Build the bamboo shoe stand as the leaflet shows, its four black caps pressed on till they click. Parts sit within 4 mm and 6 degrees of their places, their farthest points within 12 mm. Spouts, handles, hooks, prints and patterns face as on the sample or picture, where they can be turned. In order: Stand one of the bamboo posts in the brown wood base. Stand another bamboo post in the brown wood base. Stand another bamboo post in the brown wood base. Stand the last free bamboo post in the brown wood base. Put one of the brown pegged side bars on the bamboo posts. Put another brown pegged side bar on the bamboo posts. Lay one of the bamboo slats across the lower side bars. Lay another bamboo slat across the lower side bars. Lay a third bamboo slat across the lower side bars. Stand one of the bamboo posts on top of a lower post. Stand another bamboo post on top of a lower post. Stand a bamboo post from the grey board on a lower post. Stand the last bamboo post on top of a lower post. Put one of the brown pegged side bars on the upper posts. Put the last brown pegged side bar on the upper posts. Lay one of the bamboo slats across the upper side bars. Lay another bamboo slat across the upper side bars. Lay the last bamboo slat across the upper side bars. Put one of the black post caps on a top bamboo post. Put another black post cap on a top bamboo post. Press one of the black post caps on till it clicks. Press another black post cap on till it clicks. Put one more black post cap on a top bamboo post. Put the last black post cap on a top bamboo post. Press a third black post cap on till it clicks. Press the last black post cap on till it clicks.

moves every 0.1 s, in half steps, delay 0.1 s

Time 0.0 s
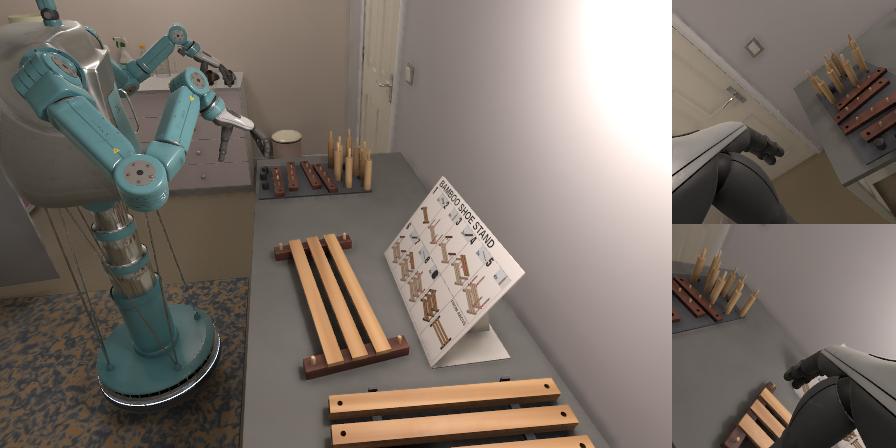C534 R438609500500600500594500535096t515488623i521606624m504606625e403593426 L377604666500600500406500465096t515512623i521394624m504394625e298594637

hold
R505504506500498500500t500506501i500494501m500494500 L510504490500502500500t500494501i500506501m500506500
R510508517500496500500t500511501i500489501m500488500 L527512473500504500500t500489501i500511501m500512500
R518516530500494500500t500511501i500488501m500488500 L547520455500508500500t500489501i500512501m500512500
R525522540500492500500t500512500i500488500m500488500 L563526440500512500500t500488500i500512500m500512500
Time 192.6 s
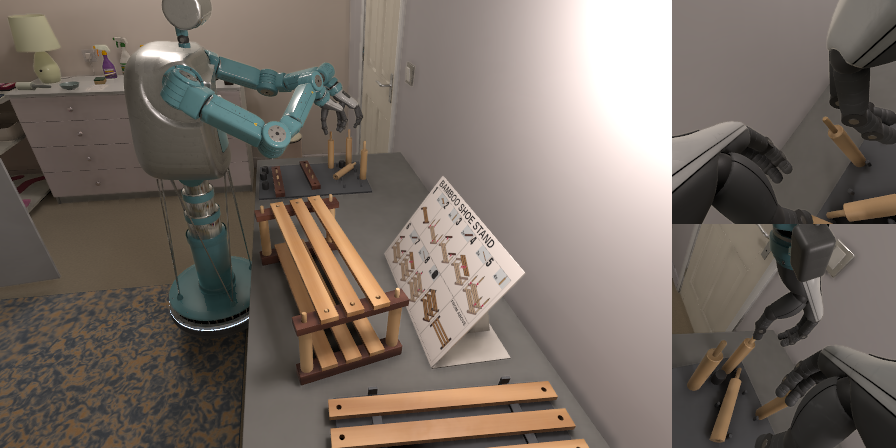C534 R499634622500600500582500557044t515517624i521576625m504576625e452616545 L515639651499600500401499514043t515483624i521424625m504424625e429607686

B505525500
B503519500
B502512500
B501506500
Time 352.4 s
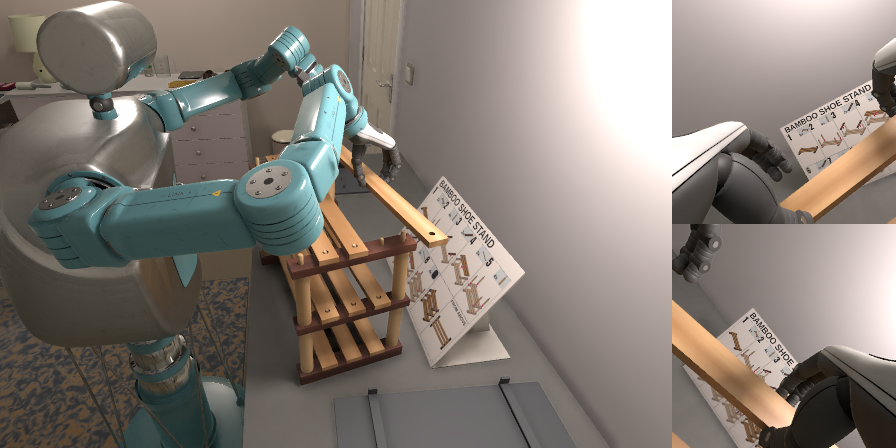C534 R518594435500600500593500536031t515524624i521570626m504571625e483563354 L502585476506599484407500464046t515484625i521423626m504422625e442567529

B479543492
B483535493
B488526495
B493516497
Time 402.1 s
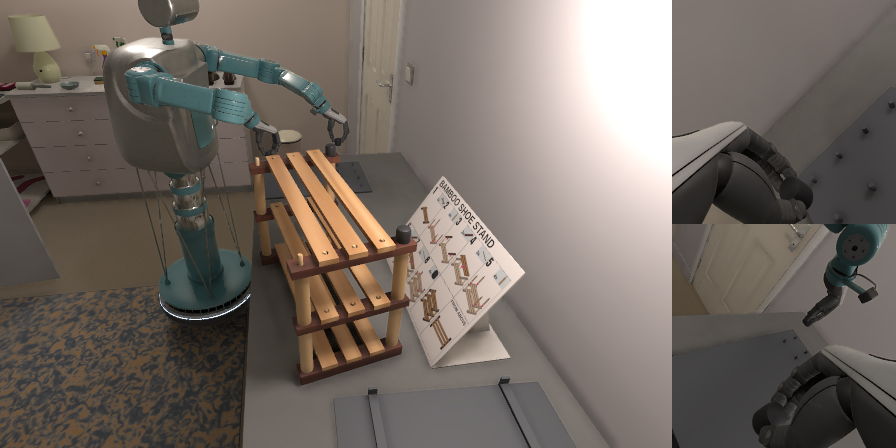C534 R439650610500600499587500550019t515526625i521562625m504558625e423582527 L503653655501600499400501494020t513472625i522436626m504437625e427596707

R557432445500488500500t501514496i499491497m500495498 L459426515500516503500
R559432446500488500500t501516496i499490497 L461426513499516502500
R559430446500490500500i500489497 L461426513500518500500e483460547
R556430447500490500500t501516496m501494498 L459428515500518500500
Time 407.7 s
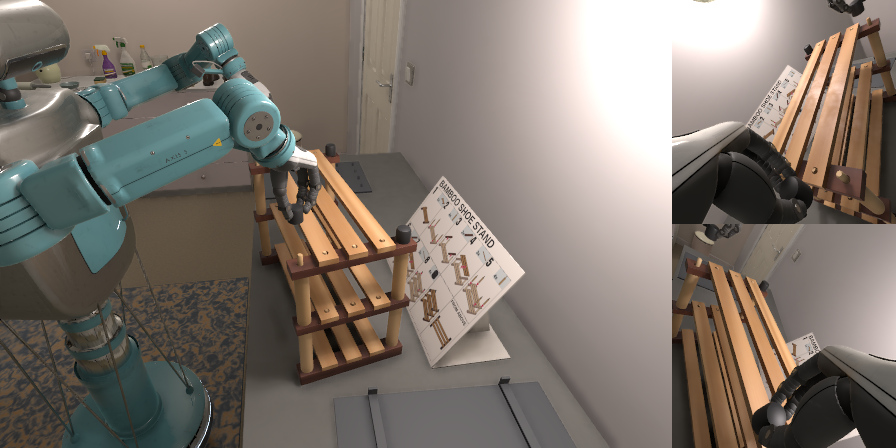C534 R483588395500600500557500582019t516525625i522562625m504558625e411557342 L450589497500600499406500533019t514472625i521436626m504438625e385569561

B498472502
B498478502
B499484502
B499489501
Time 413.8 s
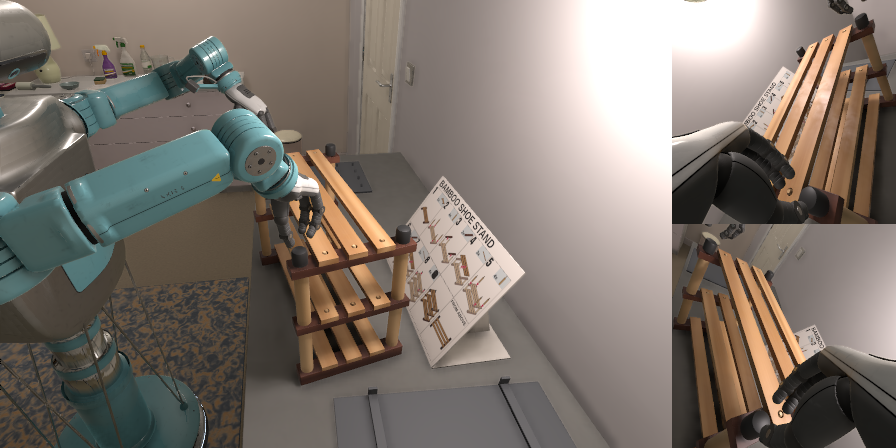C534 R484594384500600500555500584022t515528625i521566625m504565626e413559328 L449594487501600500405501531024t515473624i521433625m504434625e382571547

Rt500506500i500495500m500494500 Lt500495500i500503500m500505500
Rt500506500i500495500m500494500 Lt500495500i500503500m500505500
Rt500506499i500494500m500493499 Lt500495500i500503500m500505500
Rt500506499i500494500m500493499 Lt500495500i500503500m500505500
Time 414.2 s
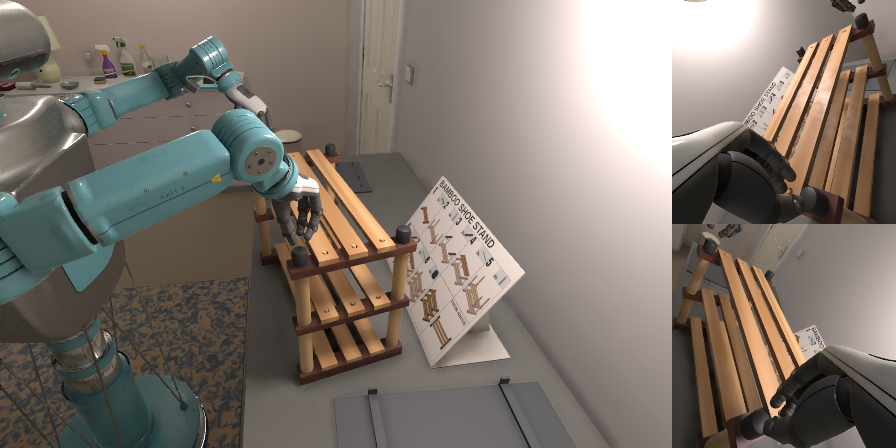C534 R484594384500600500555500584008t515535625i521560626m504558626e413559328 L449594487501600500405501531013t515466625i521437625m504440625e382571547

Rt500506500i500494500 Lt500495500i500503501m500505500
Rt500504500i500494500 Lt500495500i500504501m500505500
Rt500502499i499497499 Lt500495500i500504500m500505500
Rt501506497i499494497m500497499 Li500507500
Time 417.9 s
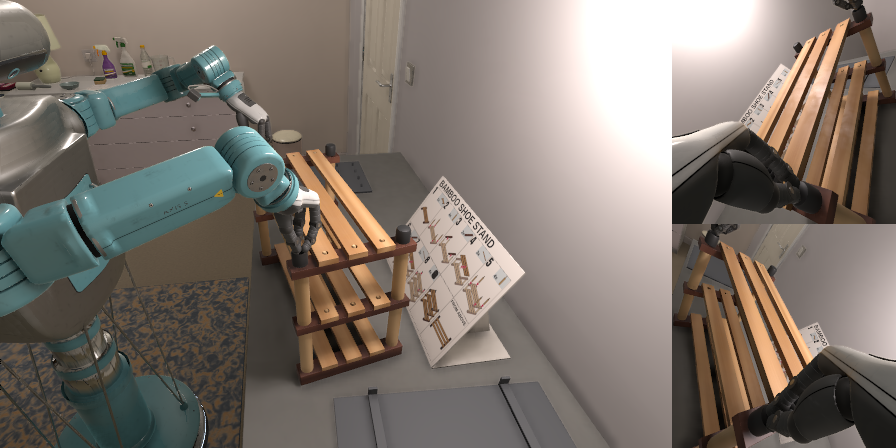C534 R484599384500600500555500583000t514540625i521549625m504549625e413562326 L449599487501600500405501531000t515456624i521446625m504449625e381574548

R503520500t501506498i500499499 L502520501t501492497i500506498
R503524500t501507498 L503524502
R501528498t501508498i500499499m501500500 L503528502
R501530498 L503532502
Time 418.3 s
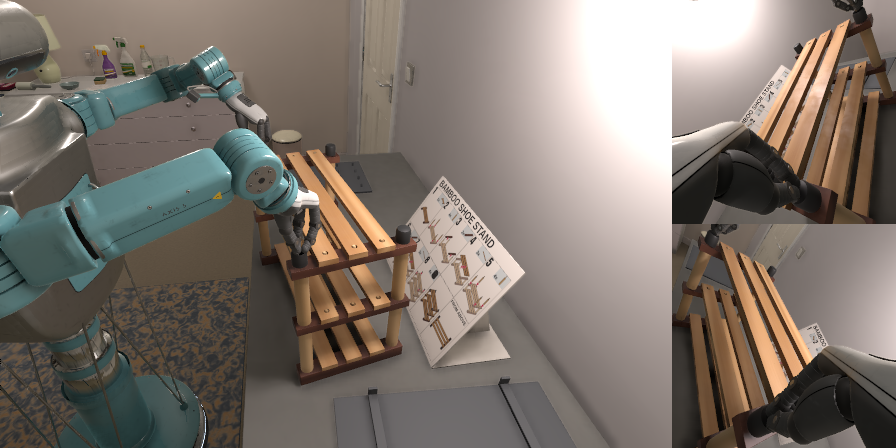C534 R484600385501600501555499583000t514540624i521548625m504549624e413563326 L449599487502600499405502531000t515455624i522446625m504450625e381574548

R502536497t501507498 L503536502
R504540498t502507498 L505540504
R504546498m499500500 L505544504
R504550498 L505548504
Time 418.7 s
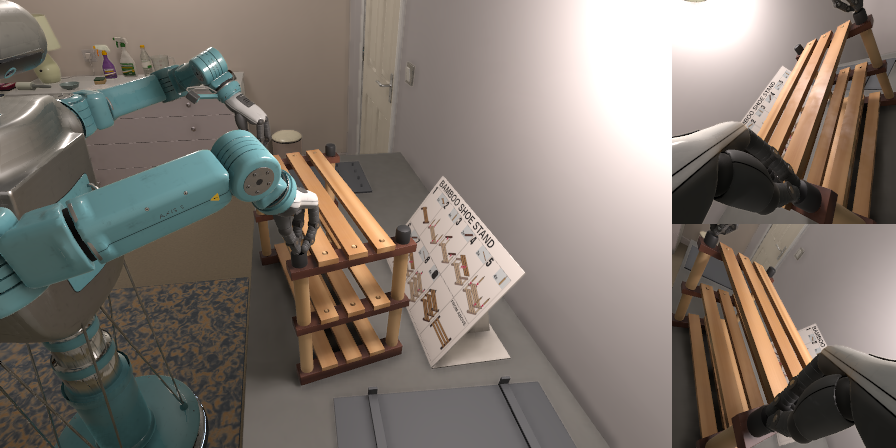C534 R484600384502600501555498583000t514540625i521548625m505549624e413563326 L449599487503600499405503531000t515455624i522446626m504450625e380574548

hold
hold
R508548499 L506546505
R510544500 L506542505
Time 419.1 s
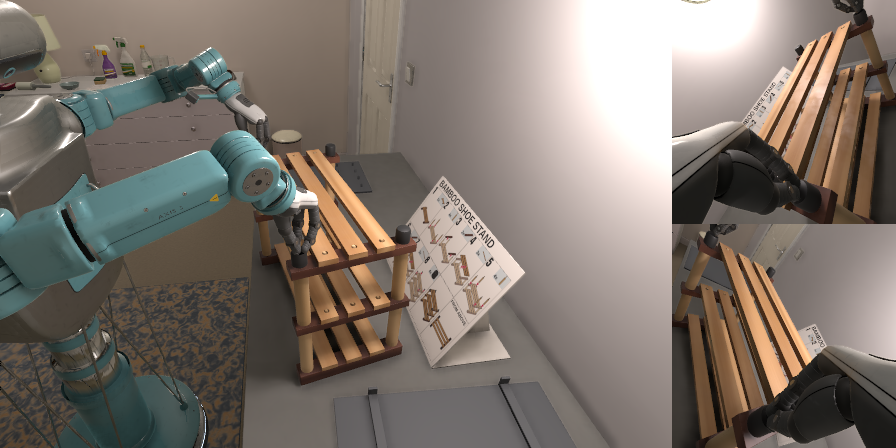C534 R484600385502600502555497583000t514540625i521548625m504549624e413563326 L449599487504600499405504531000t515455624i522446626m504450625e380575549

R510542503 L506540505
R510540503 L505538504
hold
R510540500
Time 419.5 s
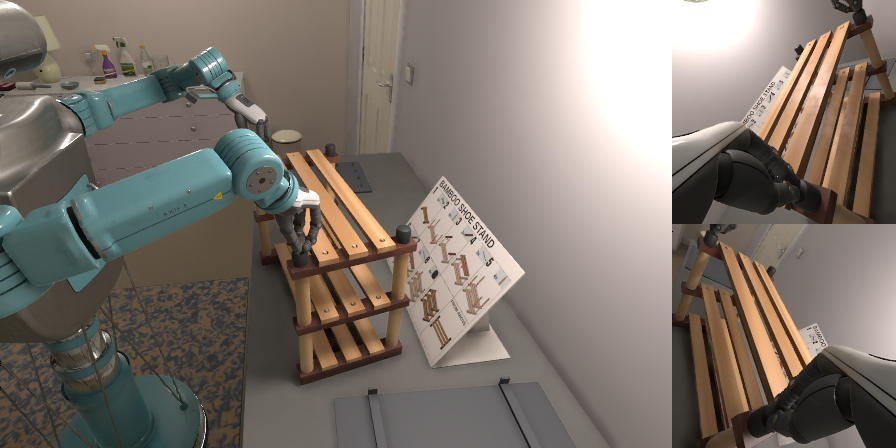C534 R485600385501600501555499583000t514540625i521548625m504549624e414563327 L449599488503600499405503531000t515455624i522446626m504450625e380575549

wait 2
R510540500 L506538505
R513542502 L508538506
R514542501
R514542501 L509538504
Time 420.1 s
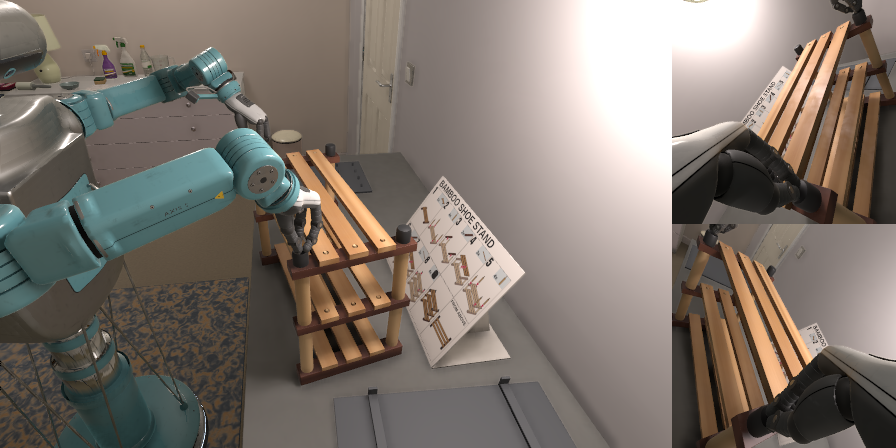C534 R485600385501600501555499583000t514540625i521548625m504549624e414563328 L449599488503600499405503531000t515455624i522446626m504450625e380575549

R514542501
Rt501508498
hold
hold
R509532501499500502500t501507498 L508528503502498504500
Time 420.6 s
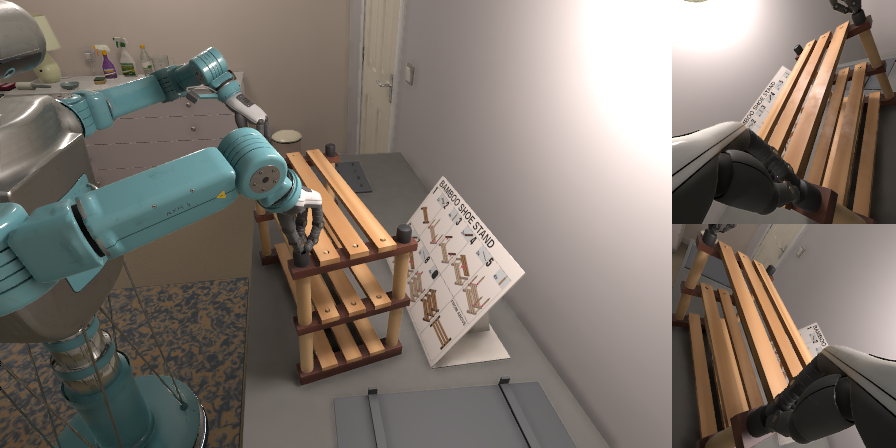C534 R485600385501600501555499583000t515539625i521548625m504549624e415563329 L449599488503600499405503531000t515455624i522446626m504450625e380575549

R504520501500500500500 L505518504502500501500
R503510500 L502510501500500500500
R500500500 L500502500e497492500
R500496500 L500496500e497486500
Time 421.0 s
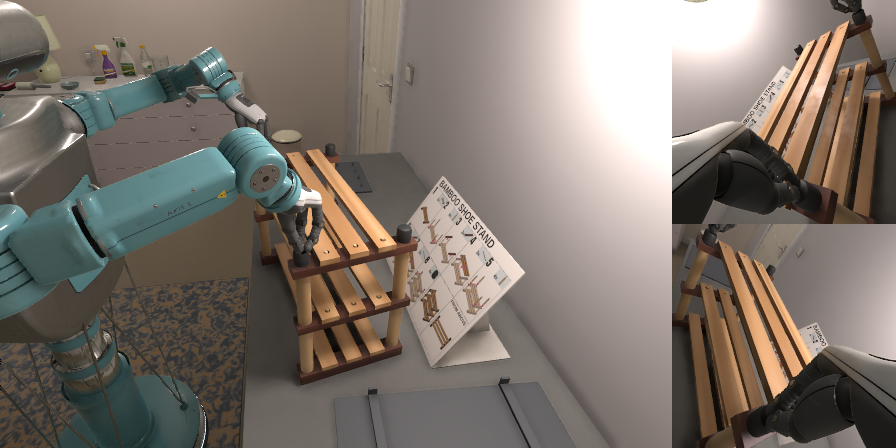C534 R485600385501600500555499583000t515540625i521548625m504549624e414563328 L449599488503600499405503531000t515455624i522446626m504450625e380575549

R500492500 L500492500e501494498
R500492500 Li499505498e500498500
Re497492500
hold
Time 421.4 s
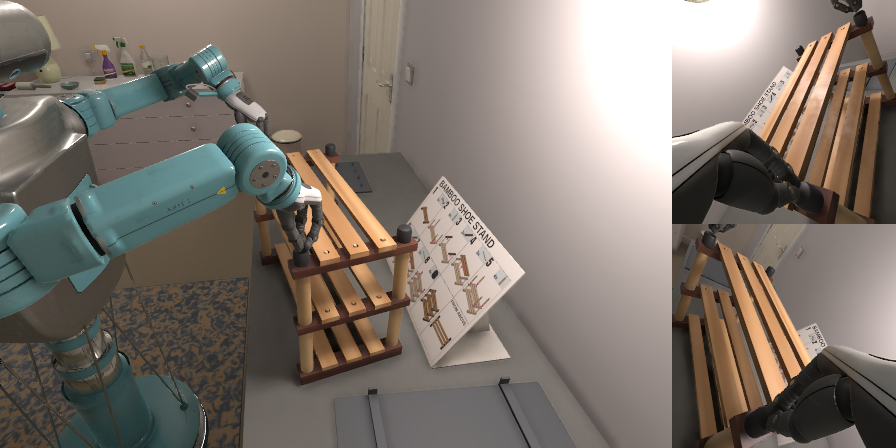C534 R485598385501600501555499583000t514540625i521548625m504549624e414562327 L449598488503600499405503530000t515456624i522447625m504450625e380573549

hold
hold
Rt501505499i500501500m500501501
L502502501t501497499i499503499m500501499
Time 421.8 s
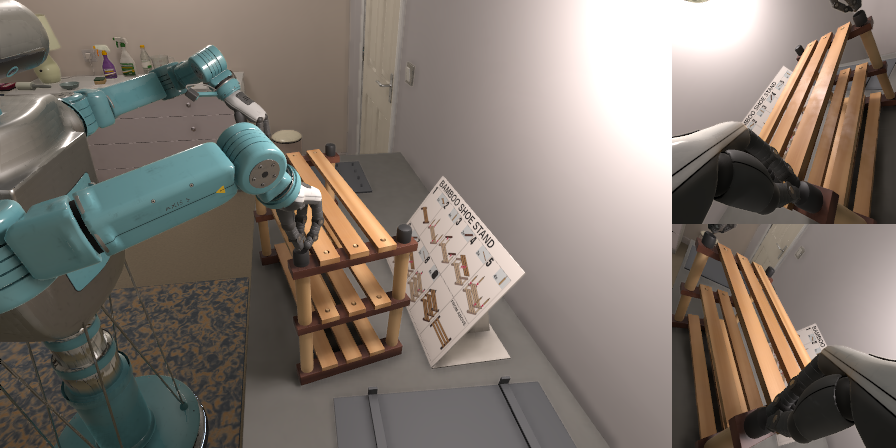C534 R485598385501600501555499583000t514540625i521548625m504549624e414561327 L449598488503600499405503530000t515456624i521447625m504450625e379572549

R502504501t501504499i500502500
hold
Rt501503499 Lt500497499i500502499
hold
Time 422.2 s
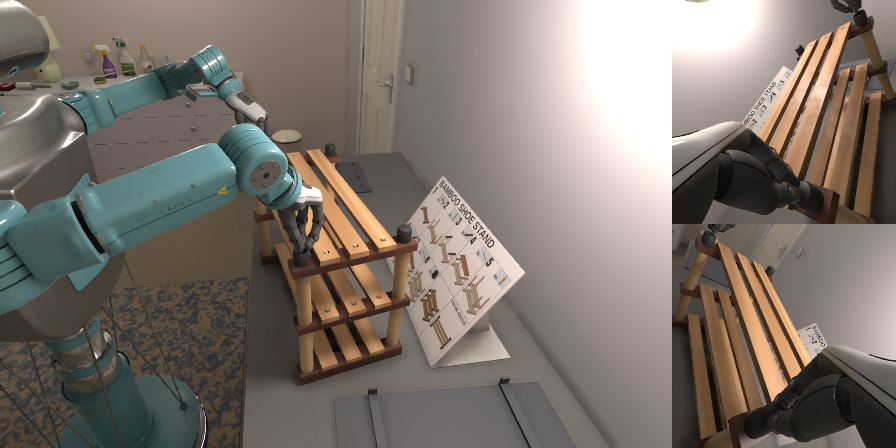C534 R486598385501600501555499583000t514540625i521549625m504550625e414562328 L449598488503600499405503530000t515456624i521446625m504450625e379572549

hold
hold
hold
hold
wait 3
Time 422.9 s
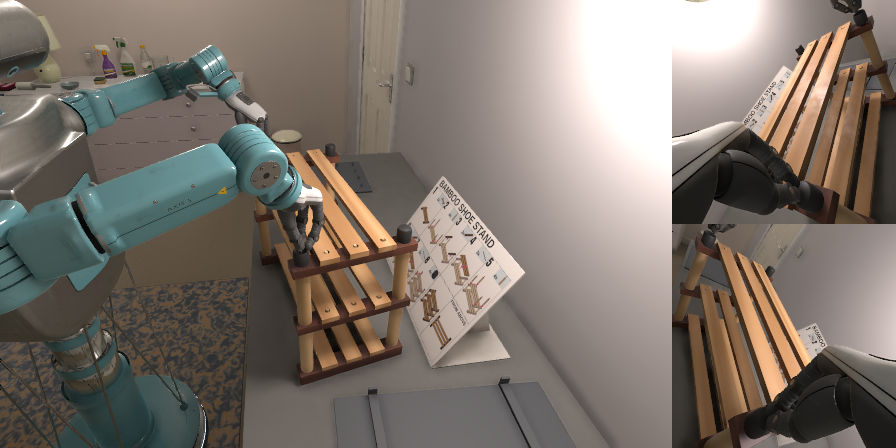C534 R486599385501600501555499583000t514540625i521549625m504550625e414562328 L449598488503600499405503530000t515456624i521446625m504450625e379572549

hold
Ri501502500
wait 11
Lt501496499i500503499
hold
hold
Ri500502500
Lt500497499
hold
Ri500502500
hold
hold
hold
Rt500502499i501502500
Rt500499499i501506501m500503500 Lt500500499i499500500m500498500
Rt500489500i502516503m500513501 Lt500511501i500490501m500488501
Rt501480500i502527502m500520500 Lt500522501i500482501m500480501
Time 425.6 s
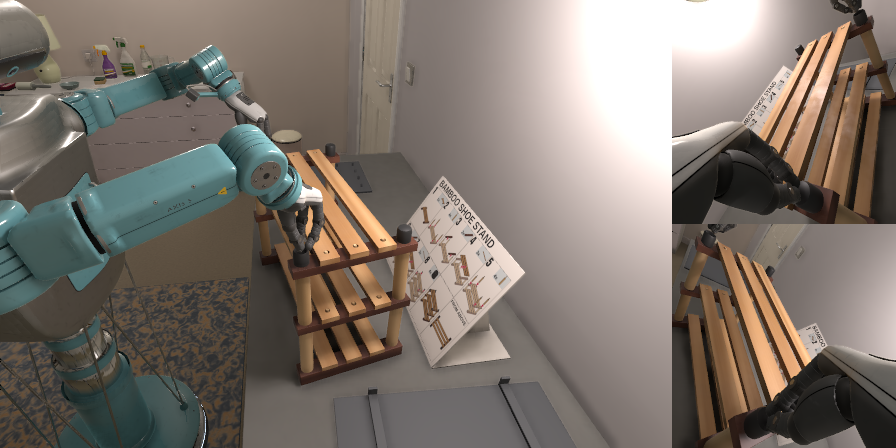C534 R486599385501600501555499583000t514538624i522551626m504554625e414562328 L449598488503600499405503530000t515458624i521444626m504447625e379572549

Rt501479500i500524500m500521500 Lt500524500i500480500m500478500
Ri499514498m500515500
Ri499507498 Li500494499
Rt500498500i499503499
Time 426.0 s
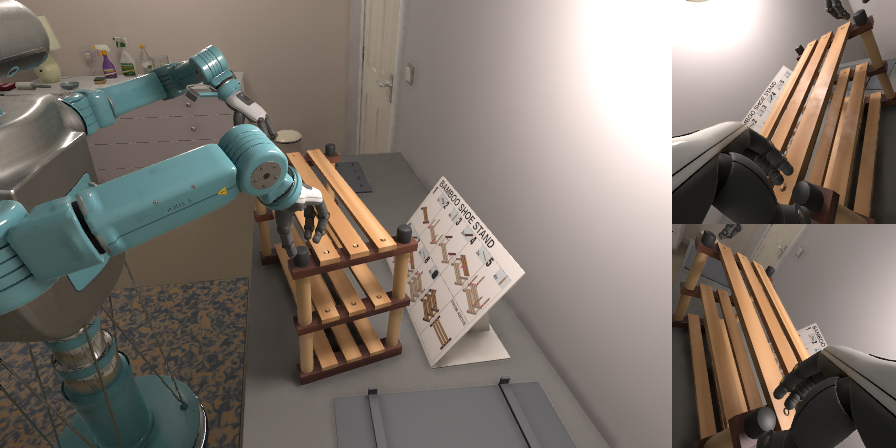C534 R486599385501600501555499583041t514518624i522574626m504574626e414562328 L449598488503600499405503530039t515480624i521426626m504426625e379572549

hold
hold
Rt501501500
R500488500i500499500 L500488500
R500470500 L500472500
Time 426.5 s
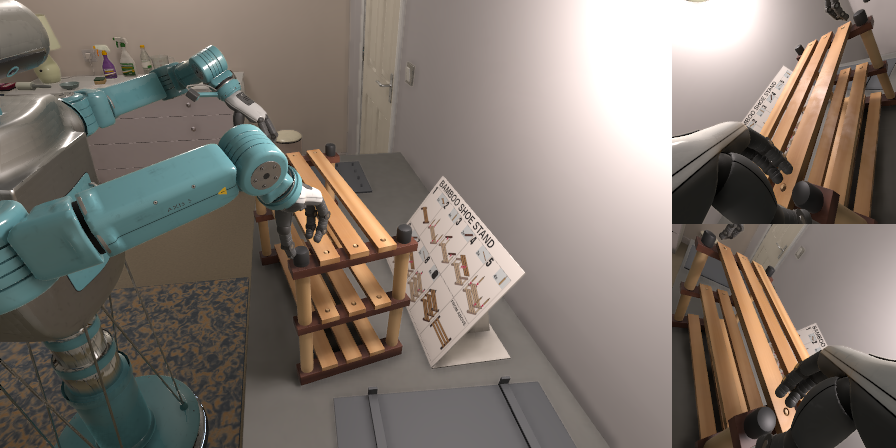C534 R486599385501600501555499583043t515517624i521576625m504575626e414562328 L449598488503600499405503530041t515482624i521425625m504425625e379572549

R498448496 L496450502
R495432489 L491432506
R488436469 L471436516
R478456442 L446456530
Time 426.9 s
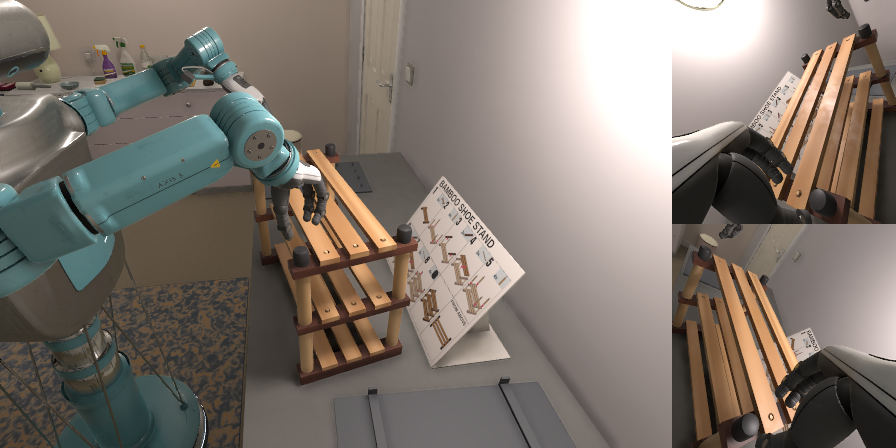C534 R485587384501600501555499583042t515518624i521575625m504575626e413558329 L448587489503600499405503530041t515482624i521425625m504425625e380569548

R471474427e467492454 L432474540
R471484424e465498453 L431484541
R476492438e469502461 L443492535
R484494454 L458494524
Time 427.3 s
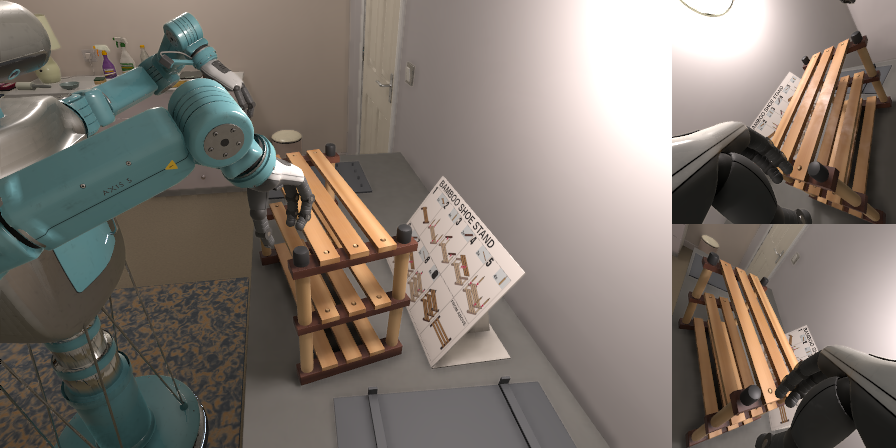C534 R479581367501600501555499583042t515518624i521575625m504575626e406556318 L432581498503600499405504530042t515482624i521425625m504425625e367569555

R490498473 L475498514
R497500488 L491500506
L499500502
hold
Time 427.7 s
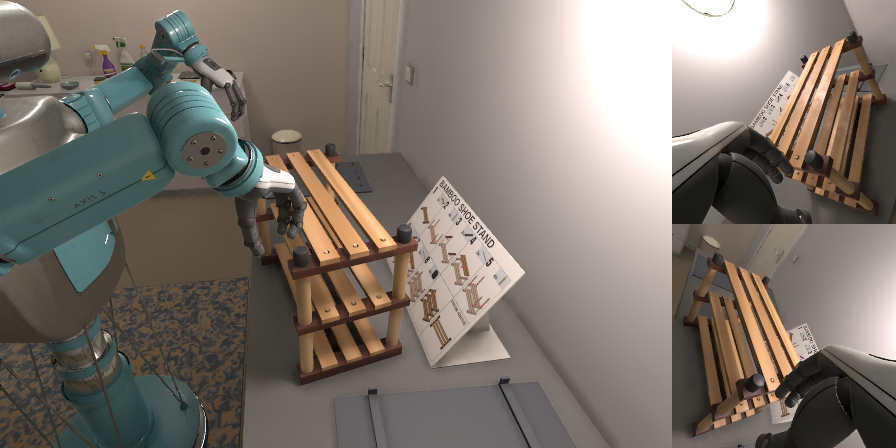C534 R477581364501600501555499583042t515518624i521575625m504575626e404557316 L429581499503600499405503530042t515482624i521425625m504425625e364569556

hold
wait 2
R499498502 L500500500
hold
hold
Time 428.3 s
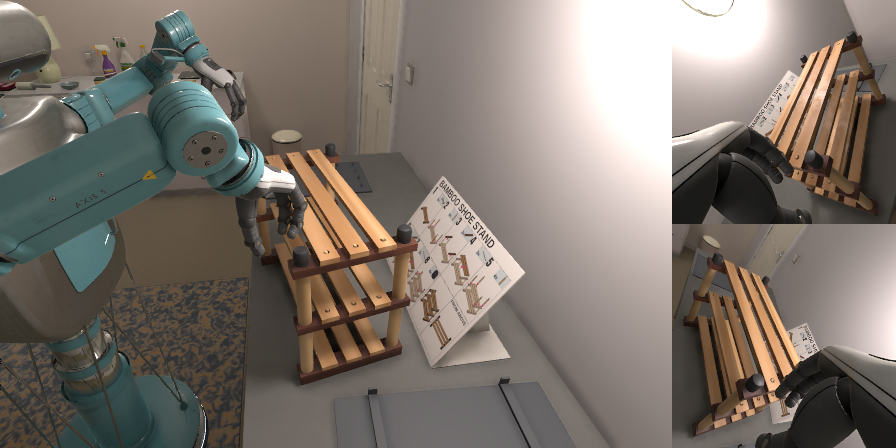C534 R477581364501600501555499583042t515518624i521575625m504575626e404557317 L429581499503600499405503530042t515482624i521425625m504425625e364569556

hold
hold
hold
hold
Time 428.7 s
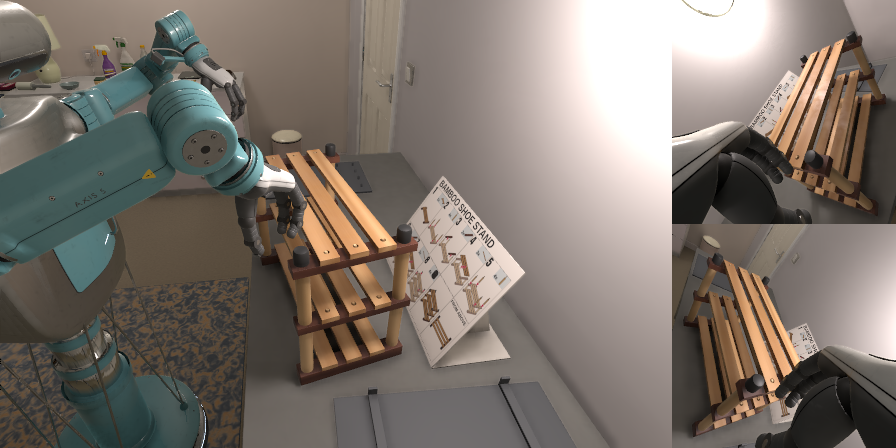C534 R477581364501600501555499583042t515518624i521575625m504575626e404557317 L429581499503600499405503530042t515482624i521425625m504425625e364569556

hold
hold
hold
hold
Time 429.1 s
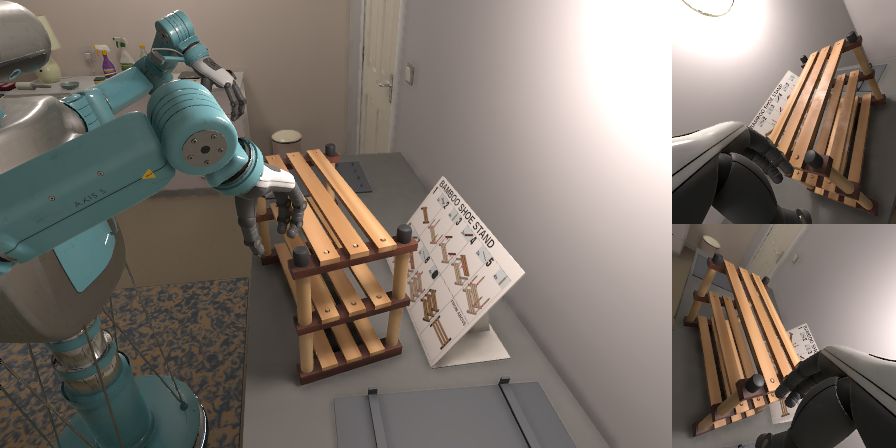C534 R477581364501600501555499583042t515518624i521575625m504575626e404557317 L429581499503600499405503530042t515482624i521425625m504425625e364569556

done
